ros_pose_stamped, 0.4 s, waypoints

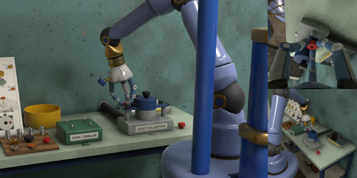R 433 186 114, 1 -26 -97, 99 -11 4, 22, tips 0 -19 145, 15 10 145, -17 10 146. Base. Camera -1069 747 521, 91 -36 -22, -36 -93 1
pose: {position: {x: 0.4330, y: 0.1864, z: 0.1142}, orientation: {x: 0.739, y: 0.661, z: -0.082, w: 0.100}}
gripper: {position: 0.0218}
thumb: {thumb_x: 0.0000, thumb_y: -0.0187, thumb_z: 0.1453}
index: {index_x: 0.0151, index_y: 0.0101, index_z: 0.1452}
middle: {middle_x: -0.0170, middle_y: 0.0103, middle_z: 0.1464}
base: {forward: 0.0000, left: 0.0000, turn_left: 0.000}

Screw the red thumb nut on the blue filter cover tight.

pose: {position: {x: 0.4328, y: 0.1863, z: 0.1134}, orientation: {x: 0.962, y: 0.240, z: -0.026, w: 0.130}}
gripper: {position: 0.0072}
thumb: {thumb_x: 0.0000, thumb_y: -0.0118, thumb_z: 0.1424}
index: {index_x: 0.0077, index_y: 0.0038, index_z: 0.1426}
middle: {middle_x: -0.0080, middle_y: -0.0003, middle_z: 0.1407}
base: {forward: 0.0001, left: 0.0000, turn_left: 0.000}
